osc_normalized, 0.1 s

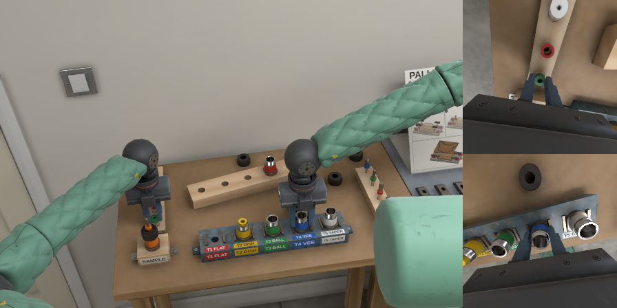R 668 -79 65, 0 0 -100, -23 -97 0, 34. L 845 272 47, 0 0 -100, -20 -98 0, 20. Base. Camera -167 324 1041, 75 -21 -63, -32 -95 -7

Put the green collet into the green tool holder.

[0.002, -0.006, -0.003, 0.000, 0.000, 0.000, 0.04, -0.003, 0.003, 0.048, 0.000, 0.000, 0.000, 0.99, 0.000, 0.000, 0.000]
